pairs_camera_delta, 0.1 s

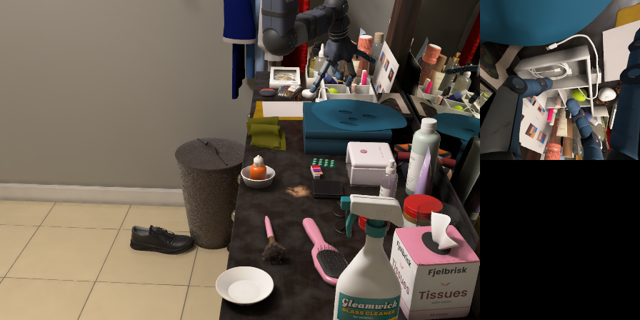R 328 -257 1840, 20 75 63, -45 -51 74, 34, tips 0 -26 146, 114 -1 130, 0 25 146, -114 0 129. Base. Camera 720, 0 -89 -45

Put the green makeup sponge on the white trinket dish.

position x=-3 y=-20 z=+53 rotation rx=+1.5 ry=-4.9 rz=-3.6 grip=+1 thumb thumb_x=+0 thumb_y=+0 thumb_z=+0 index index_x=+1 index_y=+0 index_z=-1 middle middle_x=+0 middle_y=+1 middle_z=+0 ring ring_x=+0 ring_y=+0 ring_z=+0 | base forward=+0 left=+0 turn_left=+0.0
